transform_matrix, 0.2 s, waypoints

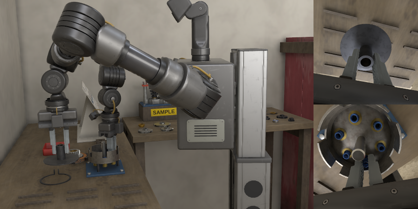R 383 -22 890, 0 0 -100, -25 -97 0, 11. L 486 241 982, 0 0 -100, -96 -27 0, 25. Base. Camera 113 1276 1293, 7 -98 -17, -100 -7 -3
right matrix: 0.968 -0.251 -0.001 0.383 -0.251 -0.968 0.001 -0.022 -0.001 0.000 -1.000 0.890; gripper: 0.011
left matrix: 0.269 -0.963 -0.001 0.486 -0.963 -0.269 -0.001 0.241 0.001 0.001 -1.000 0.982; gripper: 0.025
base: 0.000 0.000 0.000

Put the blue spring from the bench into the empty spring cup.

right matrix: 0.970 -0.242 0.000 0.383 -0.242 -0.970 0.002 -0.022 0.000 -0.002 -1.000 0.881; gripper: 0.000
left matrix: 0.275 -0.962 0.003 0.485 -0.962 -0.275 0.003 0.241 -0.002 -0.004 -1.000 0.983; gripper: 0.000
